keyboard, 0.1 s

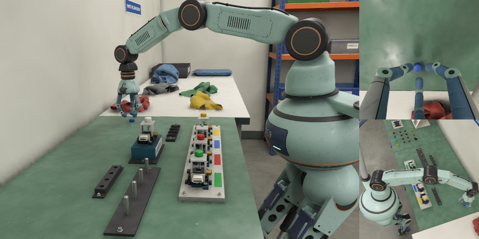R -217 328 1280, 0 100 -1, -81 1 59, 30, tips 0 -23 147, 20 11 147, -20 12 146. Base. Camera 364, 0 27 96, 100 2 0

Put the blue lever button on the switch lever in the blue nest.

> d1 f2 w1
